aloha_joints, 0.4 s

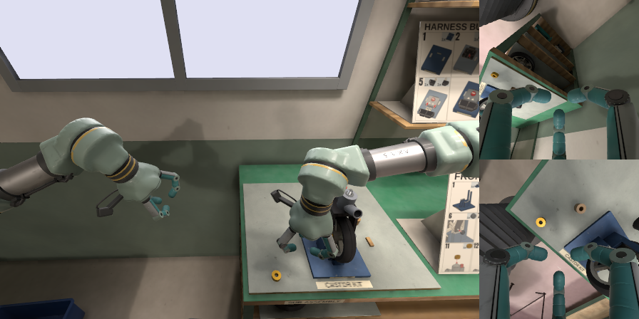R joints 107 33 -114 123 -110 85 -49, 399 -133 142, -1 -2 -100, 37 -93 1, 38, tips 0 -27 133, 23 13 133, -24 13 133. L joints 72 57 -59 124 -130 104 110, 465 220 203, 27 -28 -92, 21 95 -23, 28, tips 0 22 133, 19 -11 133, -19 -11 132. Torso joints 424. Base. Camera 113 6 615, 80 5 -60, 6 -100 0
[1.256, 0.997, -1.034, 2.161, -2.261, 1.823, 1.922, 0.20, 0.000, 0.022, 0.133, 0.019, -0.011, 0.133, -0.019, -0.011, 0.132, 1.867, 0.568, -1.984, 2.153, -1.919, 1.476, -0.857, 0.27, 0.000, -0.027, 0.133, 0.023, 0.013, 0.133, -0.024, 0.013, 0.133, 0.424, 0.000, 0.000, 0.000]

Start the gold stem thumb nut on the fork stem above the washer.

[1.256, 0.997, -1.033, 2.162, -2.261, 1.823, 1.923, 0.20, 0.000, 0.023, 0.132, 0.019, -0.011, 0.132, -0.019, -0.012, 0.132, 1.673, 0.413, -2.052, 2.123, -2.116, 1.354, -0.823, 0.27, 0.000, -0.027, 0.133, 0.023, 0.013, 0.133, -0.024, 0.013, 0.132, 0.424, 0.000, 0.000, 0.000]
